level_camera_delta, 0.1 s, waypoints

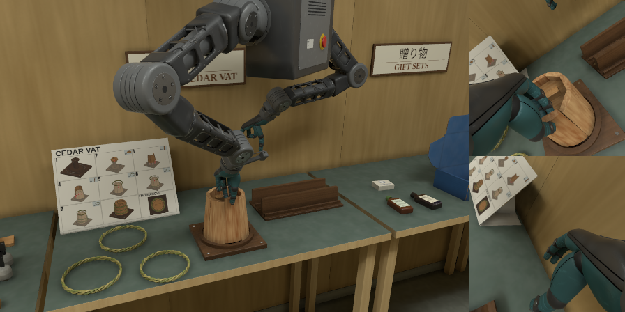R 62 463 1419, -1 100 0, -86 -1 51, 70, tips 15 4 124, 23 89 126, 6 89 125, -10 40 66. L -15 518 1063, 3 100 -4, 38 -5 -92, 7, tips 15 -36 124, 24 -58 125, 7 -59 124, -10 -43 56. Base. Camera 692, 0 33 94, 100 1 0

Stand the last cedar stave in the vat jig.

R499500500501499500501t500499500i500500500m500500500r500500500 L500509502499500500493t503479492i497512495m498509496r500500500 B500500500
